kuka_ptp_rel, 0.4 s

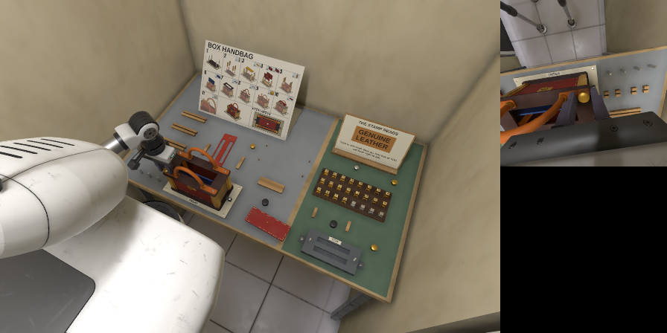R joints -109 89 83 134 86 95 151, 497 233 146, 0 0 -100, -7 100 0, 27. Torso joints 673. Base. Camera 142 -304 1007, 47 27 -84, 44 -89 -4

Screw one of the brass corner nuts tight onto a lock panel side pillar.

PTP_REL {A1 -0.24, A2 1.19, A3 0.54, A4 0.10, A5 -0.36, A6 -1.35, A7 -45.34}
GRIP(33.3)
